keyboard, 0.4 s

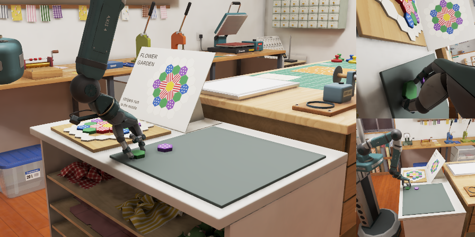R -122 374 1067, 37 91 -18, 45 -1 89, 28, tips 16 17 124, 15 76 125, 7 43 74. Base. Camera 399, 0 25 97, 100 1 0

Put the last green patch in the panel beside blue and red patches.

> x18 thumb 0 8 -1 index 1 -9 -1 middle 0 0 -4
